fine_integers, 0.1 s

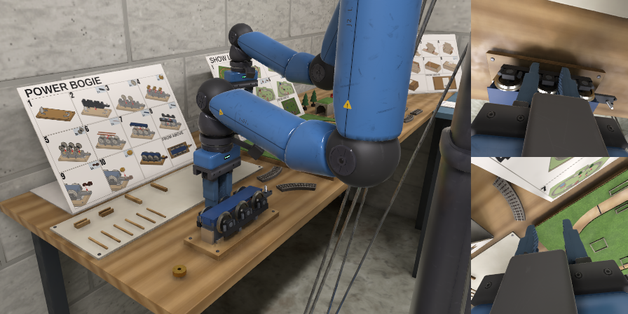R 480 -398 117, 0 0 -100, -64 -76 0, 40. L 348 78 51, 0 0 -100, -28 -96 0, 32. Base. Camera 33 772 460, 34 -86 -37, -93 -37 0
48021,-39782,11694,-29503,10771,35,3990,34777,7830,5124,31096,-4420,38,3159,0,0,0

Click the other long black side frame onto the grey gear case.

48020,-39781,11697,-29502,10771,31,3990,34685,7841,5102,31041,-4481,-70,4660,-1,17,2
